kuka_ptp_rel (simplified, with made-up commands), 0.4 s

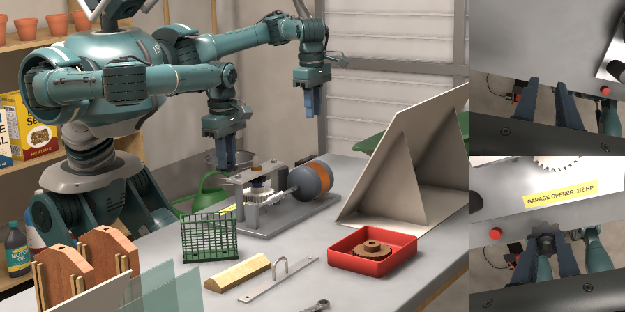R joints 98 12 -97 107 -84 82 -86, 353 29 106, 0 1 -100, 1 -100 -1, 23. L joints 110 68 -101 111 100 -95 42, 409 322 171, 0 0 -100, -1 -100 0, 23. Torso joints 315. Base. Camera 1487 -1333 625, -61 75 -27, 78 62 -6

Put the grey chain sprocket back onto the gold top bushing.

R: PTP_REL {A1 3.15, A2 2.26, A3 3.47, A4 -10.52, A5 4.60, A6 5.95, A7 -11.90}
R: GRIP(0.0)
